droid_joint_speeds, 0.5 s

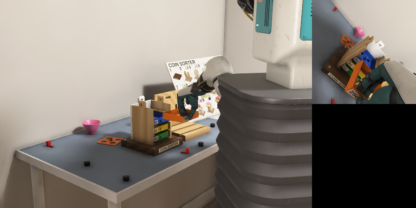R joints -49 10 138 -40 -75 59, 157 -367 156, -7 -27 -96, 66 -74 16, 0, tips 15 39 124, 24 53 125, 6 53 125, -10 43 56, -22 42 50. Torso joints 444. Base. Camera 465 873 516, -15 -96 -24, -99 16 -1

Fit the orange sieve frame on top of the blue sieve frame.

[0.04, 0.21, -0.07, 0.08, -0.07, 0.18, 1.00, 0.000, 0.000, 0.000, 0.000, 0.000, 0.000, 0.000, 0.000, 0.000, 0.000, 0.000, 0.000, 0.000, 0.000, 0.000, 0.000, 0.000, 0.000, 0.000]
